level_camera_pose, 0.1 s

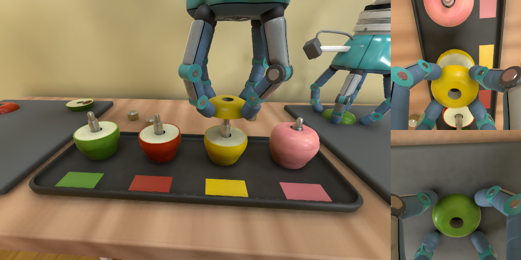R 271 129 290, 0 100 -1, 74 1 67, 54, tips 0 -34 123, 34 0 123, 0 34 123, -34 0 124. L 37 65 179, 1 100 -1, 60 -2 -80, 43, tips 0 27 123, 28 0 123, 0 -30 123, -29 0 123. Base. Head -2 30. Camera 154, 0 50 86, 100 0 0
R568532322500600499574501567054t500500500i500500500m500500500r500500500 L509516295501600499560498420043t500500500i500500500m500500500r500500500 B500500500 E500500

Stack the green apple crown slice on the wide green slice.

R568533322500600499574501567046t500505500i495500500m500495500r506500500 L509519295502600499560498420028t500495498i492499498m500507498r506499499 E501500
